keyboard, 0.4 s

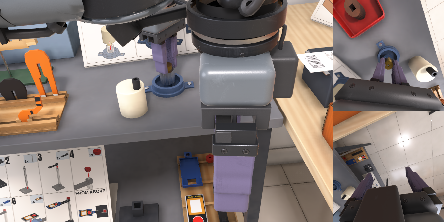R 42 230 227, 0 100 0, -12 0 -99, 94. L -29 346 634, 0 100 0, -62 0 -78, 23. Base. Camera 409, -5 60 80, 100 8 0

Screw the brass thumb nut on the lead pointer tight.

L> z17
